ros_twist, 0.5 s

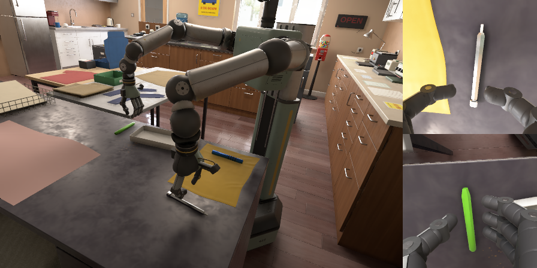R 674 -149 76, -2 0 -100, -70 71 1, 32, tips 0 -25 145, 23 24 146, 0 24 146, -23 24 146. L 586 479 67, -13 -9 -99, 81 56 -16, 32, tips 0 26 129, 23 -101 131, 0 -24 131, -23 -99 132. Base. Camera 797 995 527, -37 -82 -44, -92 38 8

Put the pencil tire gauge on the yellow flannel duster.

right_twist: {linear: {x: 0.000, y: 0.000, z: 0.000}, angular: {x: 0.00, y: 0.00, z: 0.00}}
right_gripper: {position: 0.032}
right_thumb: {thumb_x: 0.000, thumb_y: 0.000, thumb_z: 0.000}
right_index: {index_x: 0.000, index_y: 0.000, index_z: 0.000}
right_middle: {middle_x: 0.000, middle_y: 0.000, middle_z: 0.000}
right_ring: {ring_x: 0.000, ring_y: 0.000, ring_z: 0.000}
left_twist: {linear: {x: 0.017, y: -0.017, z: -0.104}, angular: {x: -0.01, y: 0.00, z: 0.02}}
left_gripper: {position: 0.032}
left_thumb: {thumb_x: 0.000, thumb_y: 0.000, thumb_z: 0.000}
left_index: {index_x: 0.000, index_y: 0.000, index_z: 0.000}
left_middle: {middle_x: 0.000, middle_y: 0.000, middle_z: 0.000}
left_ring: {ring_x: 0.000, ring_y: 0.000, ring_z: 0.000}
cmd_vel: {linear: {x: 0.000, y: 0.000}, angular: {z: 0.000}}
